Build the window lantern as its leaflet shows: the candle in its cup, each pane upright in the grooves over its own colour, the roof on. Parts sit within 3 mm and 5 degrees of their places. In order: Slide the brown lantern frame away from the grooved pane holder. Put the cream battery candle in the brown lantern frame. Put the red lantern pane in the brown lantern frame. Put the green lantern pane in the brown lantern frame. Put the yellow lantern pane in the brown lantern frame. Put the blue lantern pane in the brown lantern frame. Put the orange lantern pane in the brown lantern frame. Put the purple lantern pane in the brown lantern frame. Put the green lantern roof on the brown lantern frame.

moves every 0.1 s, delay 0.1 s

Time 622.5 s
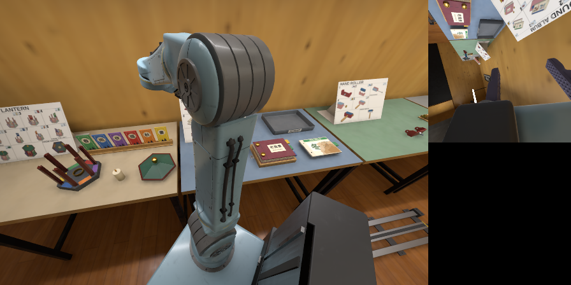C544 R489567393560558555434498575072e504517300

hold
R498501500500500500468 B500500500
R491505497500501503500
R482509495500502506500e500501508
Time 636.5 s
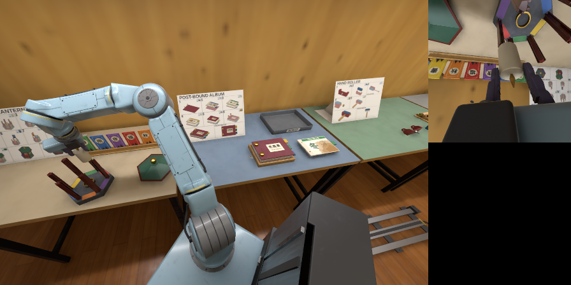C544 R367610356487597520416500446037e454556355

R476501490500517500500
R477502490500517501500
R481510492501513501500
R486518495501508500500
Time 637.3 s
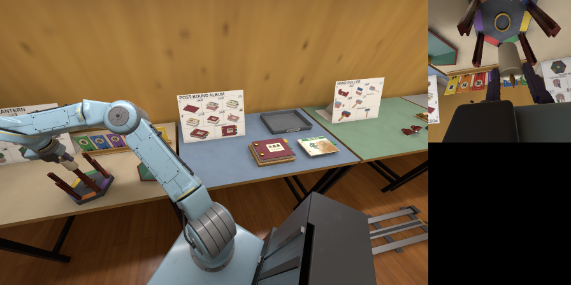C544 R352620351495597524402500478037e436565347

hold
hold
R500514499
R500529497
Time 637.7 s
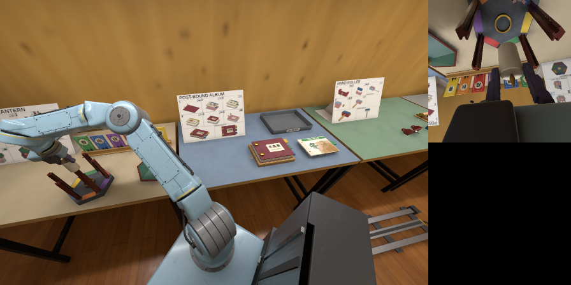C544 R352621351494597524403500478037e437565347

R499541498
R500545499
R500540500e495524512
R500529500e497518509
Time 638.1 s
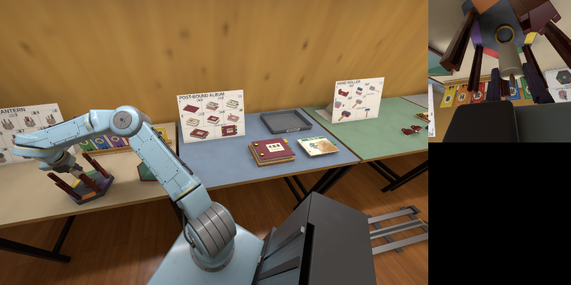C544 R352637350495597524403500478037e435572351

R500515500
R501505500
hold
hold
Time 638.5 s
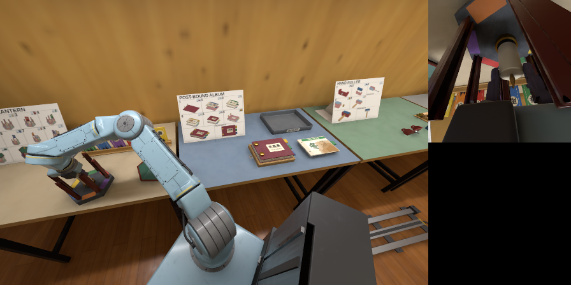C544 R352645350494597524403500478037e434577354

hold
R500502500
R500505500
R500506500
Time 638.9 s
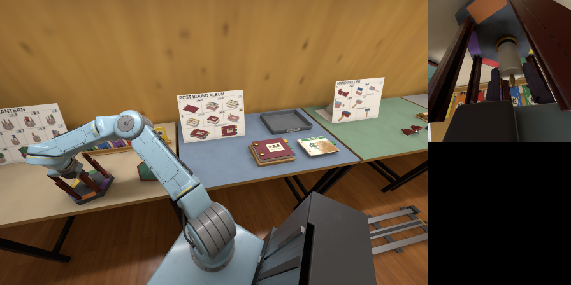C544 R353645350494597524403500478037e434578354

R500506500
R500506500
R500506500
R500505500
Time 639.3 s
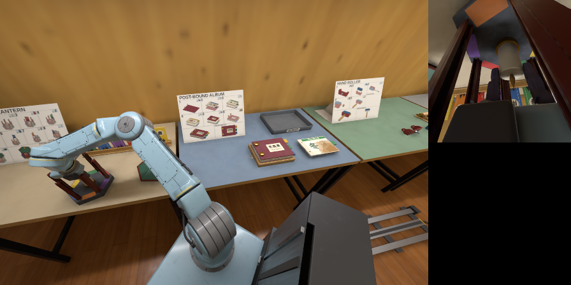C544 R352648350494597524403500478037e433579354

R500505500
R500506500
hold
R500500500
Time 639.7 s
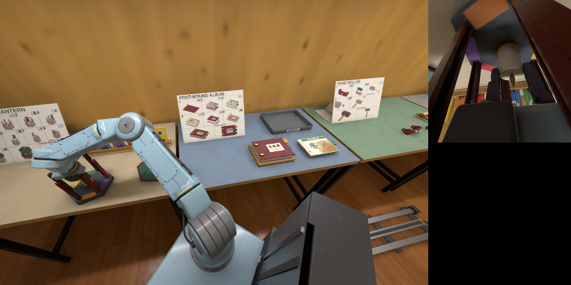C544 R352650350494597524403499478037e433580355

hold
hold
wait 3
R500500500500500500510
hold
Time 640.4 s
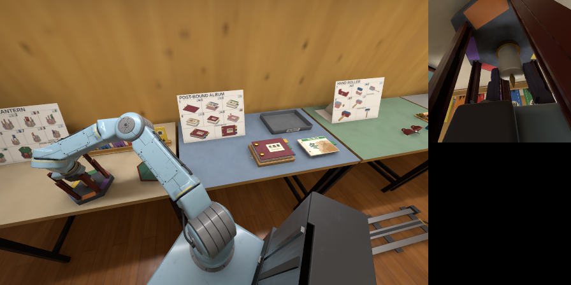C544 R352650350494597524403500478037e433580355

hold
hold
hold
R501499501
R502496501
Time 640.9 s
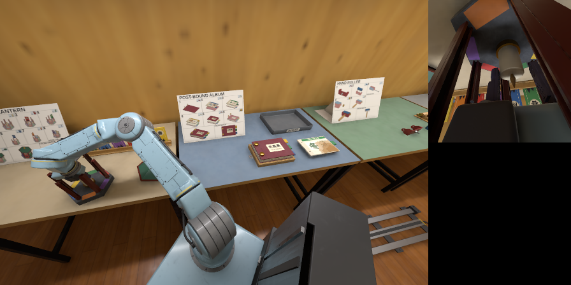C544 R353650350494597524403500478047e433580355

R502485500
R501472500
R500458500
R500452500
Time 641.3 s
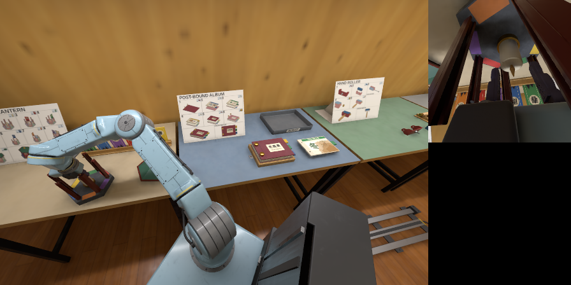C544 R353643350494597524403500478047e435576354

R501454500
R502462505499502501477
R505475516497509504500
R510489527495517508500
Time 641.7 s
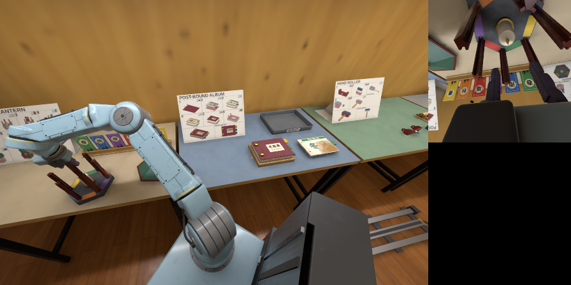C544 R354624351494597523402499479045e438567350

R515496538492526511500
R517498544490530513500
R518501548488532514500
R519503548487533513500
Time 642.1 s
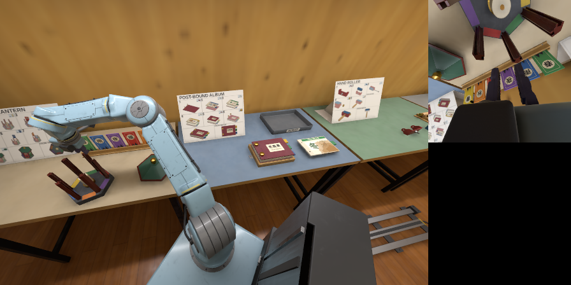C544 R359621366486598516402483514024e448567359

R519504547486533512500
R518506547485532511500
R518507547484532510500e526524524
R518509546483532509500e523525522
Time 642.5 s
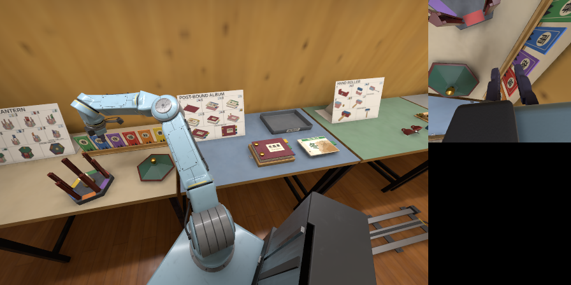C544 R367622386473596506426476562024e462573371

R518511546482531508500
R517511544482529507500
R514511536484524505500
R509507524489516503500
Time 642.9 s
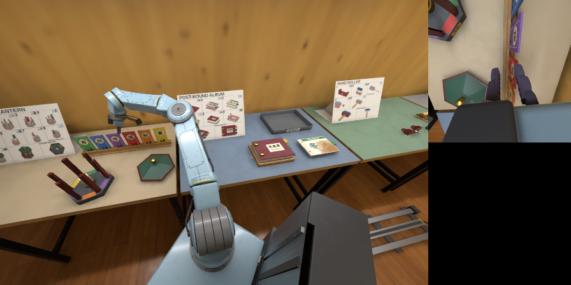C544 R375627406462592495466490593024e471584379

R504503511494508502500
R502501504
hold
hold
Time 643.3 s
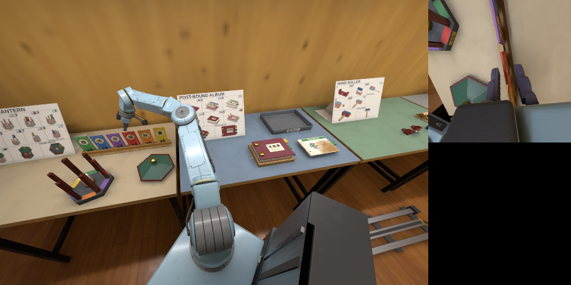C544 R377629413458590491481500598024e472588381

R500511499501500499500
R499521499501500499494
R499525501
R500521503
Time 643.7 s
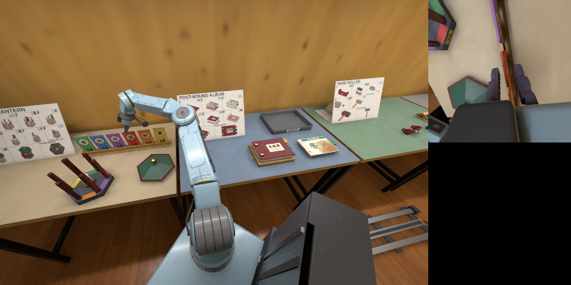C544 R377633413458591492481500598020e472590382

R500512505
R499505506
hold
hold
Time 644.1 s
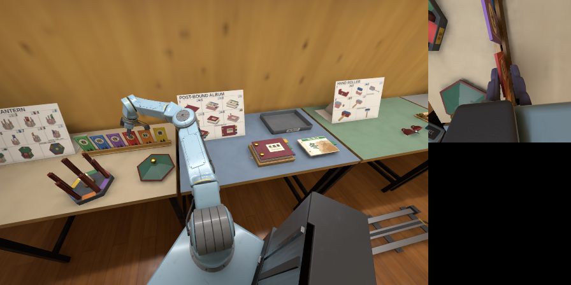C544 R377639414458591492481500598018e472594382

hold
R500500500500500500482
hold
hold
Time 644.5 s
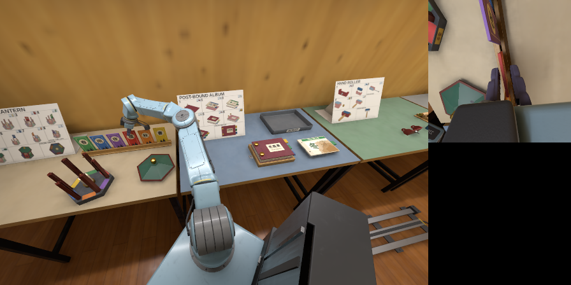C544 R377639415458591492481500598016e472594382

hold
hold
hold
R500492500
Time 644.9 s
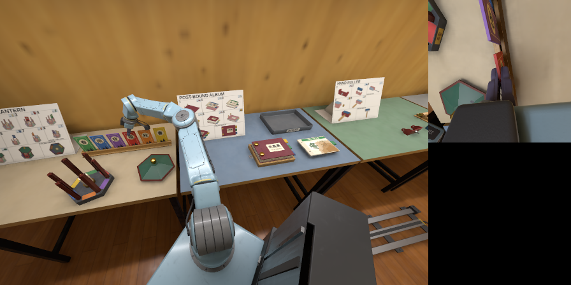C544 R377639415458591492481500598003e472594382

R500478500
R498464497500502500500
R496455492500506500500
R493451486500510500500
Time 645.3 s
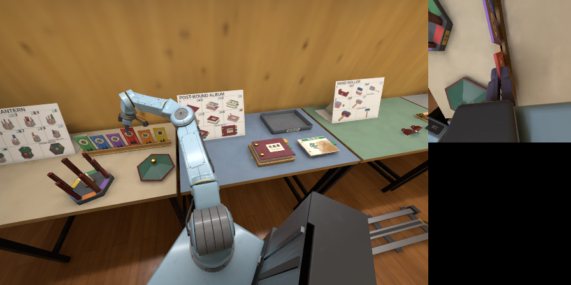C544 R377630414458591493482500598003e471589381

R492449481500514500500
R489452476500516500500
R487456471500517500500
R484464463500517500500
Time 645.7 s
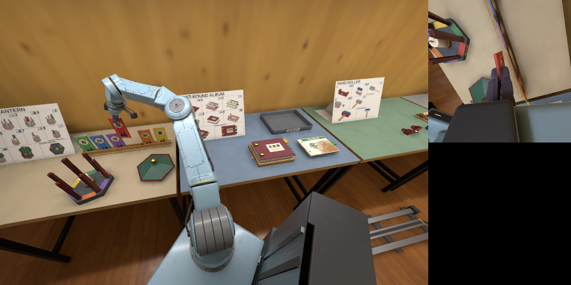C544 R373609407458591501501500600003e469574374

R482475457500517500500e493476482
R480485453500517500500
R479493450500517500500
R479498450500516500500
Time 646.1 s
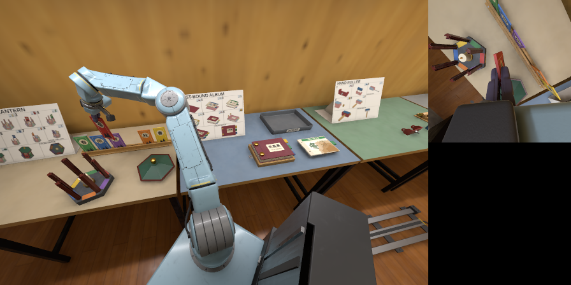C544 R366598389459590512527499596003e466563366

R480500451500516500500
R483502458500514500500
R488504469500510500500
R493504483499506500500
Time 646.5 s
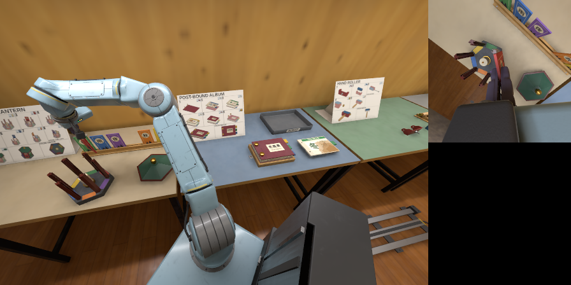C544 R357597368463590522548499587003e458556357

hold
R500500498500500500500
hold
R500500500
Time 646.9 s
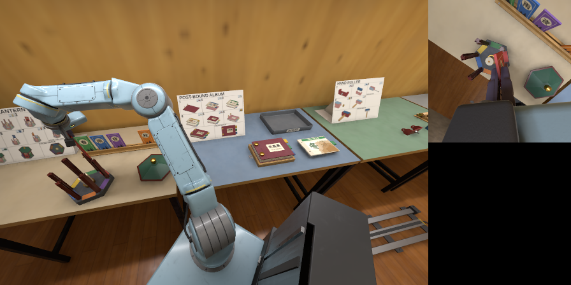C544 R356598363464590523553500585003e456555355

R500501501
R501504501
R501506501
R500506500
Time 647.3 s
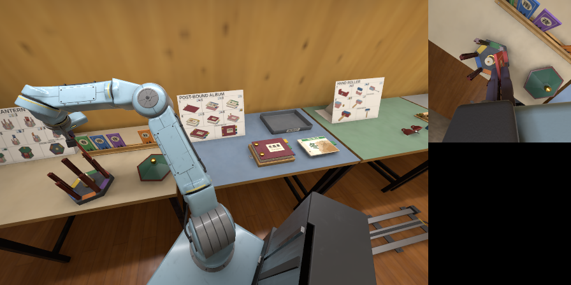C544 R356600364464590523553499585003e456556355

R500505500
R500505500
R500505500
R500504500
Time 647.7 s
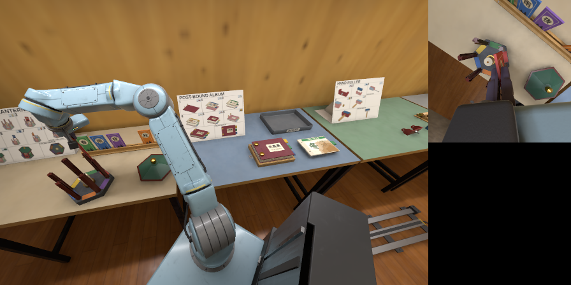C544 R356602364464590523553500585003e456557356

hold
hold
R500511500
R500525500
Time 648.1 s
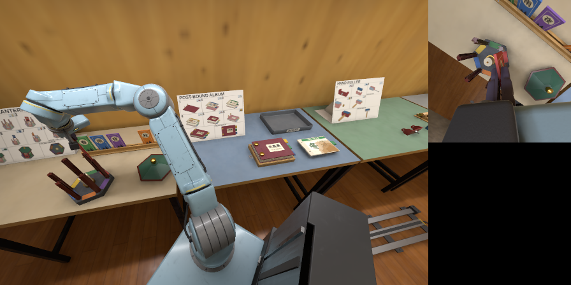C544 R356603364464590523553500585003e456557356

R500538500
R500545500
R500547500
R501544500
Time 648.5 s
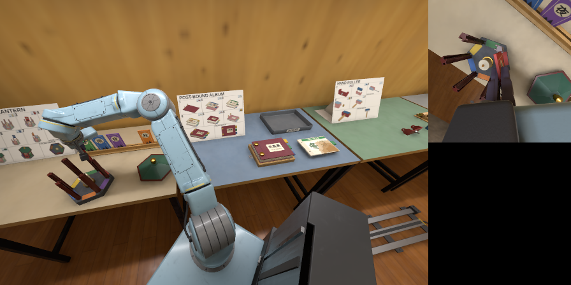C544 R356617364464590523553499585003e455562360

R501535500
R500526500
R500514500
R501506499500500500512
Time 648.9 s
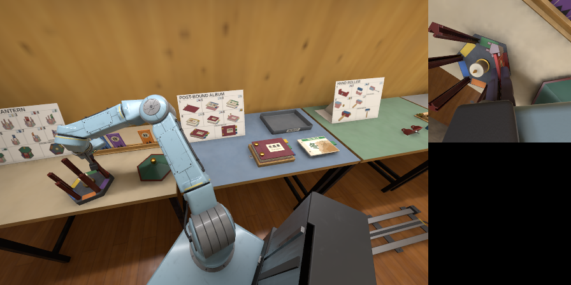C544 R356634364464590523553500585003e454569364

hold
hold
hold
R499500500
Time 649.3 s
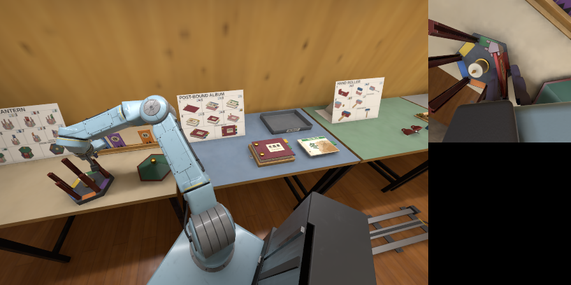C544 R356635364464590523553500585018e453570364

R498499498
R496499495
R496499493
R496497493
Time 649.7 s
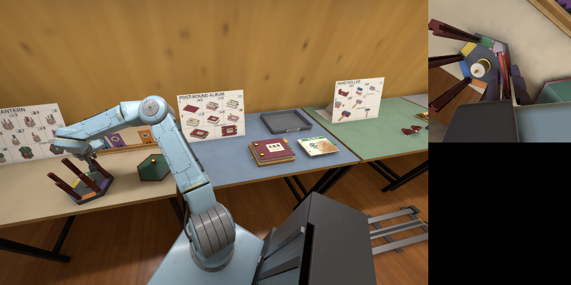C544 R355634362464590523553500585018e452570364

R498486495
R499474498
R500470500
R500472501e504491496
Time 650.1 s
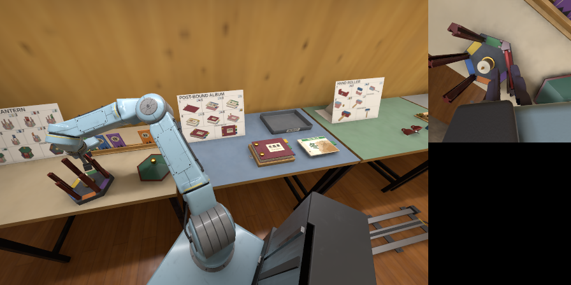C544 R354627361464590523553500585018e452567362

R500484500
hold
hold
R500500500
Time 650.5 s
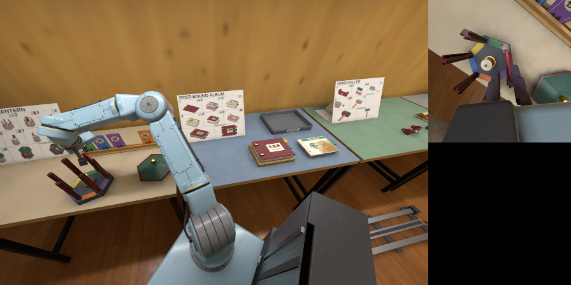C544 R354621361464590523553500585018e453564360

B500500501
B500500511
B500500528
B500500545
B500500553
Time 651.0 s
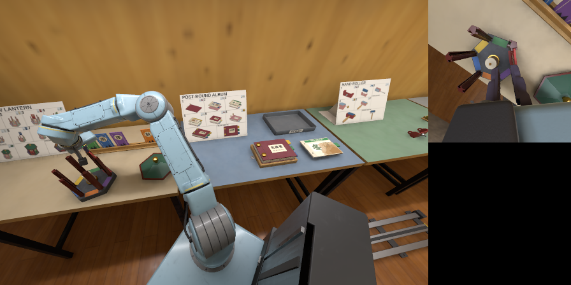C544 R354621361464590523553500585018e452564359

B500500549
B500500536
B500500517
hold
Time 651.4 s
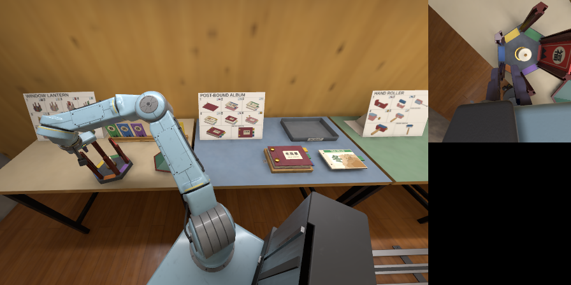C544 R354621361464590523553499585018e453564360

hold
hold
hold
R499498512504494498540
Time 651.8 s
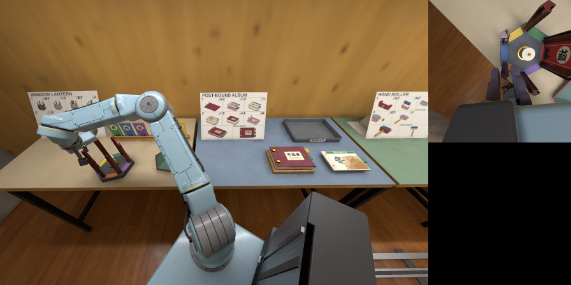C544 R354621361464590523553500585018e453564360

R497496525509486496540
R495496539514478493540
R494497549518473491540
R494501554519471489534
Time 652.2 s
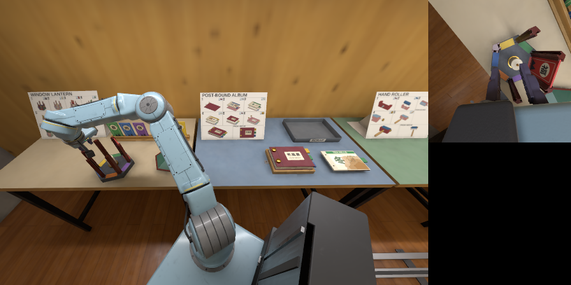C544 R353620370465590527535486592038e452565361

R494506554519470488500
R494514555520469487500
R494519552520470487500
R494525550520471486500
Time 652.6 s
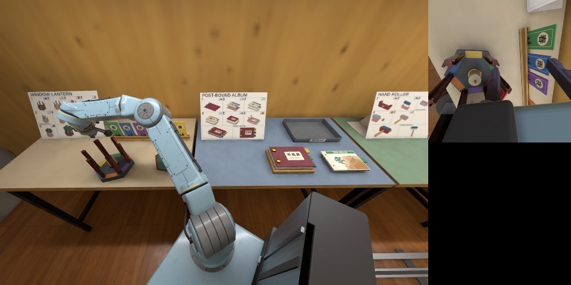C544 R350622394466587536488458590072e448572363

R494530546520471485500
R495534543520472483500
R496535540519473483500
R496531532516477486500
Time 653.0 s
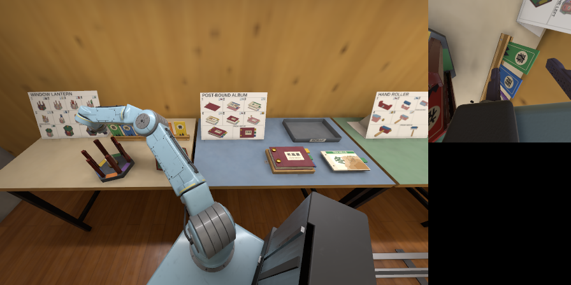C544 R348633412467583545448444564072e442585365

R497523523512484490500
R498512512506492494500
R499504504502497498500
hold
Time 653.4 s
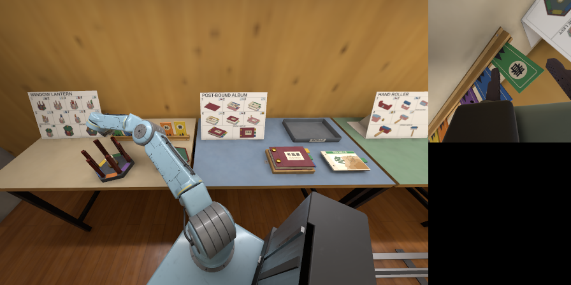C544 R346645424468579552422447532072e437596365

hold
R497509503500507501500
R495516507500512501500
R495516510500508500500
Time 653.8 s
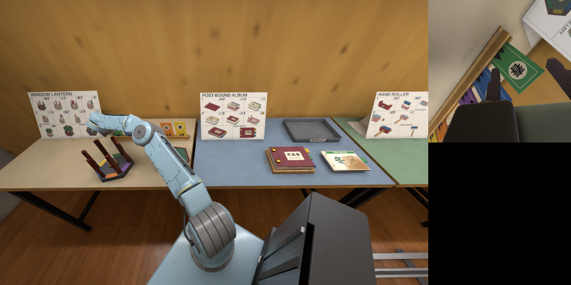C544 R346645425468579553422447532072e436597364

R500509514500503500500
R506504511500501500500
R510503504500501499500
R520503500499505496500
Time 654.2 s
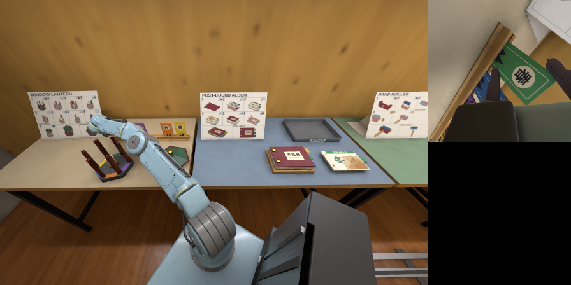C544 R346651430473579555426447540072e430605361

R526505496497508492500
R529506494495509491500
R531505493495509492500
R532504495495509493500
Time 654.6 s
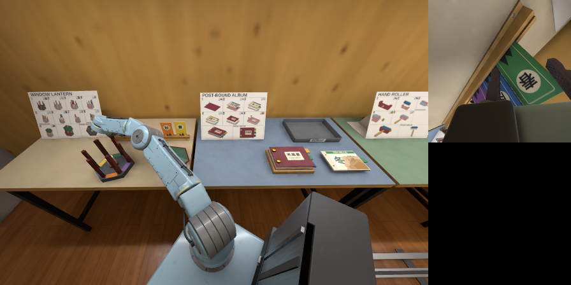C544 R356653429486583554425455549072e435599364

R531504495495507494500
R530503498497504497500e525488515
R530501500e531486517
R530500500e531485515
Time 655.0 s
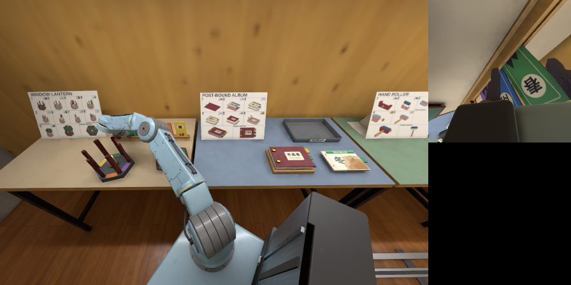C544 R369654427498586550428464559072e444593369

R529500499
R527500500
R523499501
R510495500
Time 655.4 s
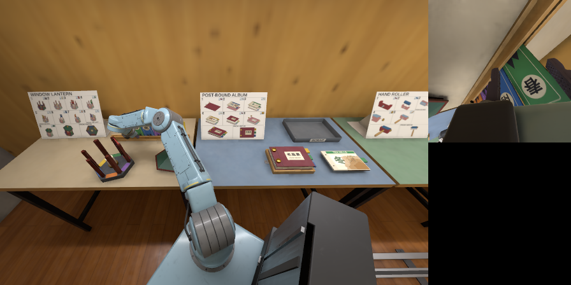C544 R382654427498586550428464559072e457586374

R498492500
R494493500
hold
R500500500
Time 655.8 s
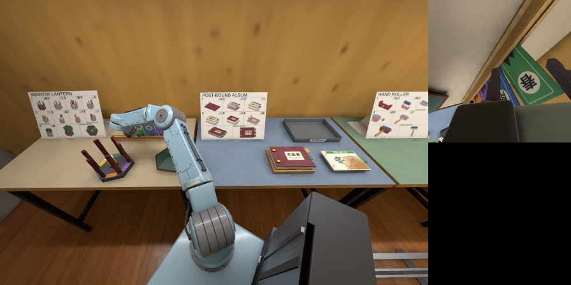C544 R384652427498586550428464559072e458584374

hold
R500500500
R500495500e499495500
R500486500e499487500
R500478500e500481500
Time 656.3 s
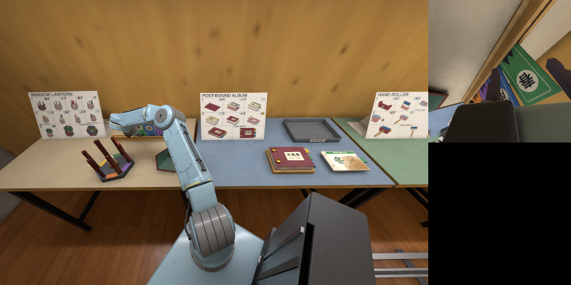C544 R384651427498586550428464559072e458585374

R500476500e500478499
R500479500e500480500
R500481499e500481500
R500486500e499484501
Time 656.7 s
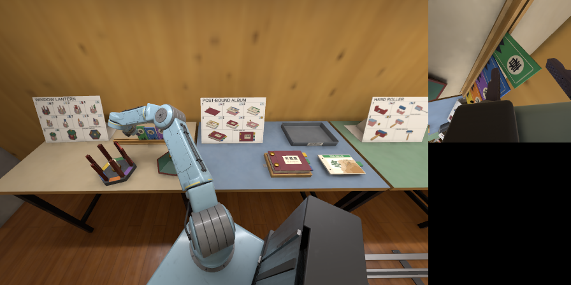C544 R383650427498586550428464559072e458584374

R500492500e499489501
Re499496501
hold
hold
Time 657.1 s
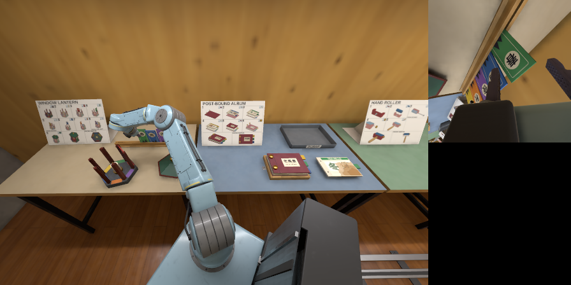C544 R384652427498587550428464559072e458584374

hold
R500487501
R499475501
R499473502498502501500
R498481504496504504460
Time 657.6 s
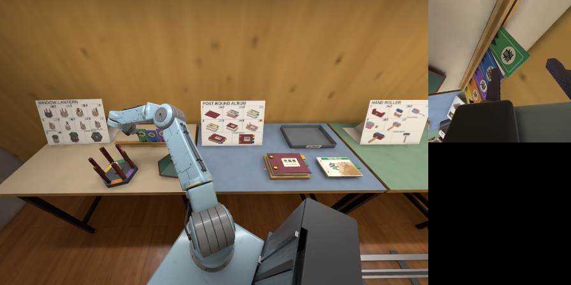C544 R383646427498586550428464559072e458582373

R498490507491510513460
R499497507485516521460
R499502508481519524464
R497504507480520523500
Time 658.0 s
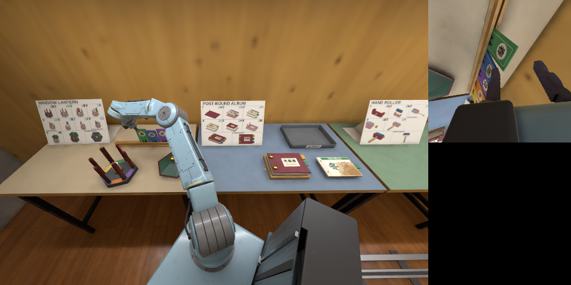C544 R383641430488591539444462574047e462583376

R497504506478521522500
R498503506476521520500
R498502506475520517500
R498502505476517514500
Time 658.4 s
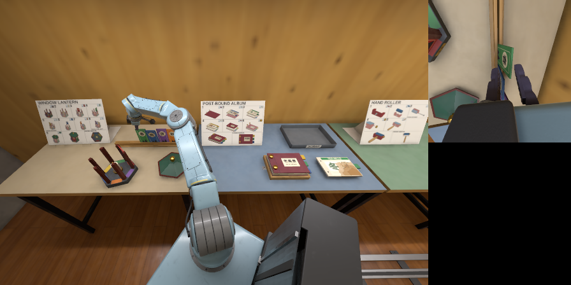C544 R381642432467593515482478596024e468593381

R498502503484511509500
R499501501494504503500
hold
R500500500
